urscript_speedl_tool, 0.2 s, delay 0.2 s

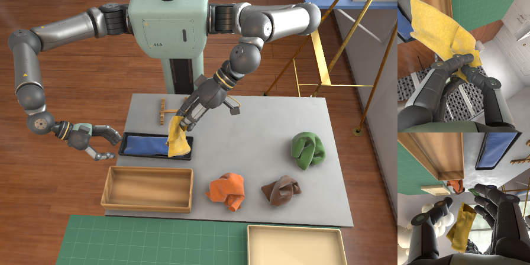R -329 869 506, 77 64 -3, 4 0 100, 40, tips 0 -30 145, 23 28 147, 0 28 147, -23 27 147. L -63 667 468, -68 64 -35, -4 -51 -86, 0, tips 0 4 144, 23 8 143, 0 -13 149, -23 4 143. Base. Camera 1870, -3 84 54, 100 4 0

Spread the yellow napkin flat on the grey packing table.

speedl(in_tool([-0.008, 0.008, 0.000, 0.00, 0.00, 0.00]), a=5) # right
rq_move(174) # right
set_thumb([0.000, 0.000, 0.000]) # right
set_index([0.000, 0.000, 0.000]) # right
set_middle([0.000, 0.000, 0.000]) # right
set_ring([0.000, 0.000, 0.000]) # right
speedl(in_tool([-0.002, -0.006, -0.011, 0.00, 0.00, 0.00]), a=5) # left
rq_move(255) # left
set_thumb([0.000, 0.000, 0.000]) # left
set_index([0.000, 0.000, 0.000]) # left
set_middle([0.000, 0.000, 0.000]) # left
set_ring([0.000, 0.000, 0.000]) # left
set_base([-0.154, 0.102, 0.00])
